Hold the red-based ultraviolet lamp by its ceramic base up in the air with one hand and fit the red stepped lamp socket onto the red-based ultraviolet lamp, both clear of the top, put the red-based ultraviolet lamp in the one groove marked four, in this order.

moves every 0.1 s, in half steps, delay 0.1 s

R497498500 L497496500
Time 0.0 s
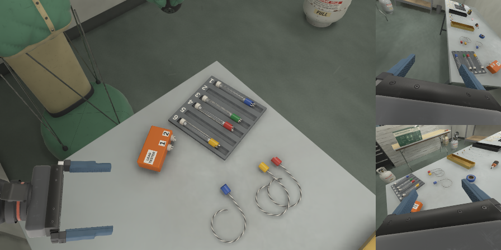C559 R459629289592536514518494402110e319691313 L538629451550546427418500443110e470710543

R500496503497498500500 L495500491
R506492505490496502491 L490506474502498501496
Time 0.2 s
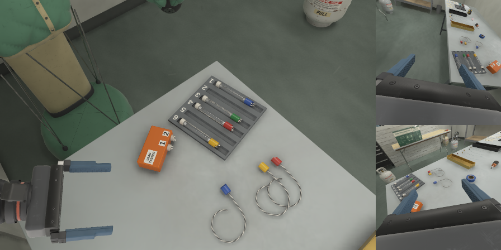C559 R460629289592536514518493402110e319691313 L538629450550547427418500443110e470710543

R514488509483490505500 L486516450503496503500
R520484514477486507478 L483526429503494503490
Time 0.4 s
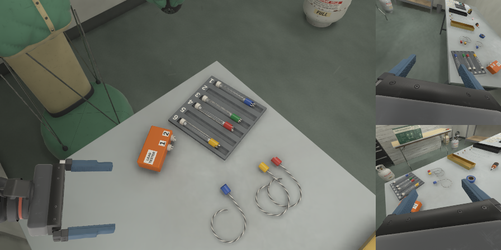C559 R461628290591539515521488403101e321689311 L537631445551548428419500442106e471710542

R526480519471482510500 L478534413505492504500e512508453
R529480518468482510487 L476536406505492504489e516510443
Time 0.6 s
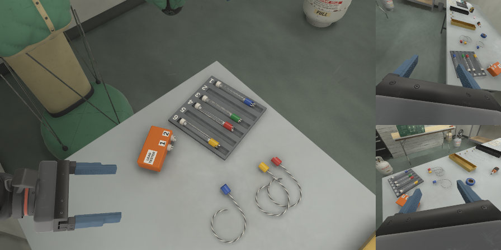C559 R464627292588544517528479406088e324684308 L535635436552550431420500440096e472710537

R529480518468482510500 L475534405505492504500e516508439
R528484520467482509487 L473536403505492504489e516510433
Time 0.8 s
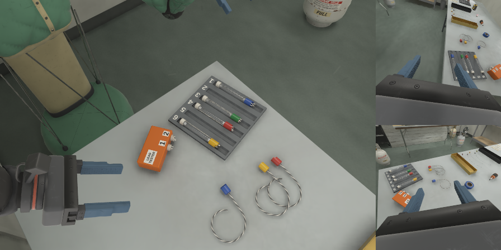C559 R468625293586549517535470411075e327679306 L532639426554552433422500437085e473711532

R528488520467480509500 L474536402505492504500e514510426
R529500518468480510487 L474538402503492505489e510512421
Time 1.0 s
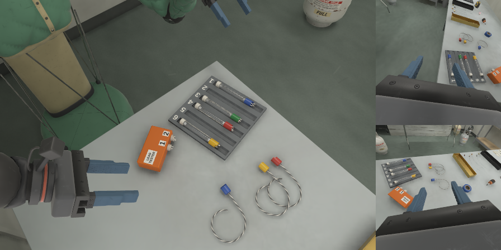C559 R471624295583554517542461418062e330674303 L530643416555554436424500435074e475712524

R529510518468482510500 L476536403503492505500e506510417
R529520518467482509487 L474536402505492504490e503510414
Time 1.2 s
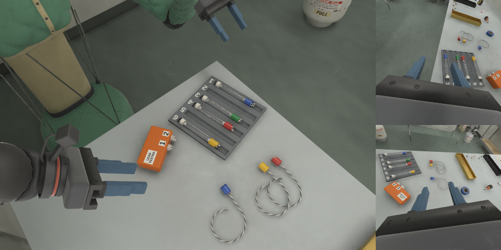C559 R475625297579559516549454426049e333671302 L527648406556556438426499433063e475714516

R529526518467480509500 L474534402505492504500e521492437
R529528518468480510491 L473534400505492504489e551462469
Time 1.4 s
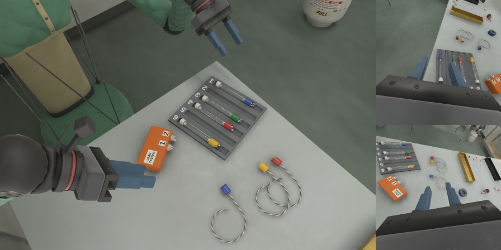C559 R478628299576564514556447436036e336668301 L525652395557558441428499430053e476714509

R527530517470482509500 L476536406505492504500e570440487
R527528517470484509500 L476538406503492505489e576432482
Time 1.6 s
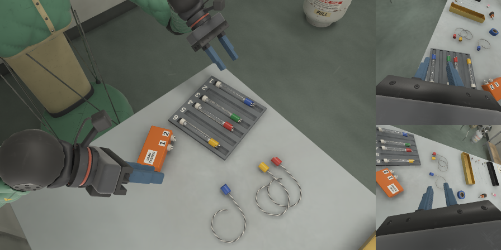C559 R482632300573568512562443446027e338666300 L522656385558559444431500428042e483708508

R520524514477486507500 L477538404505492507500e575430468
R512512507483490505500 L481540410503494505496e557444456
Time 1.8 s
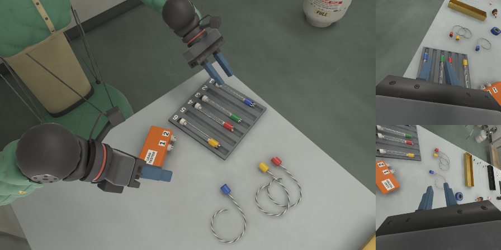C559 R484635302570571509566440455027e340664300 L520660375559562447433500426031e491701505

R505506504490494502500 L487546417505494504500e546450460
L495554434e541452474
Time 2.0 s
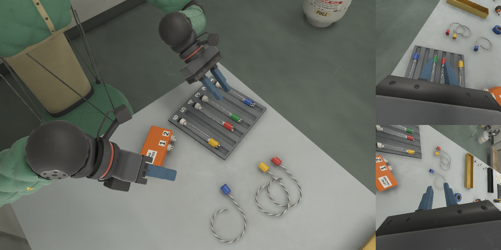C559 R485636302569572508568439459027e341663300 L518666366559563450435500424027e496695501

L505548455500498503500e533458491
R499496502 L509538479e519476502
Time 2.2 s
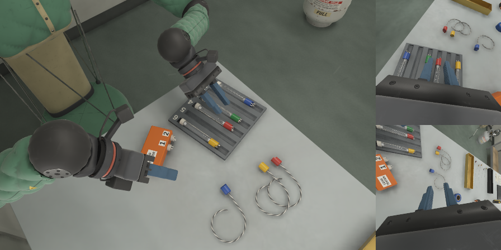C559 R485636302569572508568439459027e341663300 L519671360559564451436501423027e500691500

L508522494e507488504
hold
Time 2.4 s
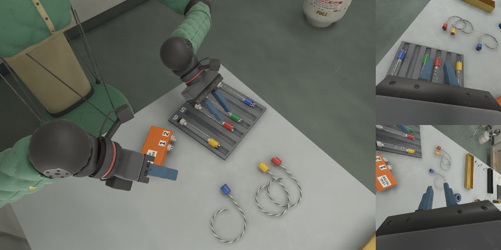C559 R486636302569572508568439459027e341663300 L520674359559564451436500423027e501689501

hold
L497496500
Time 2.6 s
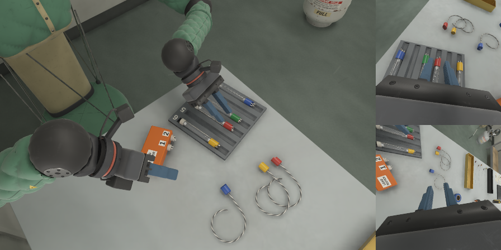C559 R485636302569572508568439459027e341663300 L520675359559564451436500423027e501689501

hold
R496496502 L497496500
R494494501 L494494501
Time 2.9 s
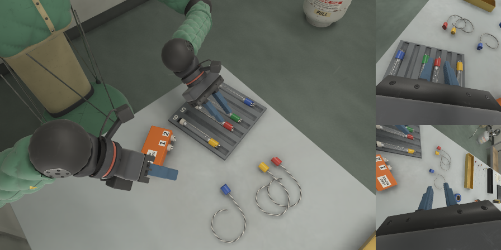C559 R485636302569572508568439459027e341663300 L520675359559564451436500423027e501689501

R494494501 L494492501
hold
